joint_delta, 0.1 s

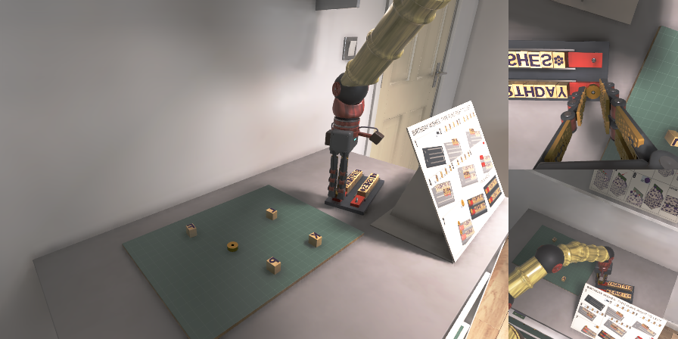R joints 34 42 26 67 0 45 -42, 613 -390 48, 0 0 -100, -15 99 0, 22. Torso joints 244. Base. Camera 307 345 445, 59 -70 -40, -77 -64 -1

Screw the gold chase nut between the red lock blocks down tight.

R501497503503502495793494 B500500500
